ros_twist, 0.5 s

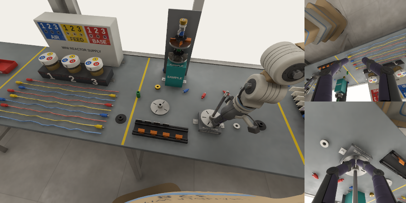R 309 -338 67, 18 3 -98, -15 99 0, 0, tips 0 -6 146, 0 9 147. L 337 309 269, 18 -18 -97, 71 70 0, 33, tips 0 25 146, 0 -25 147. Base. Head -14 52. Camera 92 -18 566, 60 -15 -79, -24 -97 0

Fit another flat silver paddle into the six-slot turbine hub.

right_twist: {linear: {x: 0.010, y: -0.024, z: -0.001}, angular: {x: 0.00, y: 0.00, z: 0.86}}
right_gripper: {position: 0.000}
right_thumb: {thumb_x: 0.000, thumb_y: 0.000, thumb_z: 0.000}
right_index: {index_x: 0.000, index_y: 0.000, index_z: 0.000}
left_twist: {linear: {x: 0.000, y: 0.000, z: 0.000}, angular: {x: 0.00, y: 0.00, z: 0.00}}
left_gripper: {position: 0.034}
left_thumb: {thumb_x: 0.000, thumb_y: 0.000, thumb_z: 0.000}
left_index: {index_x: 0.000, index_y: 0.000, index_z: 0.000}
cmd_vel: {linear: {x: 0.000, y: 0.000}, angular: {z: 0.000}}
head: {pan: 0.00, tilt: 0.00}
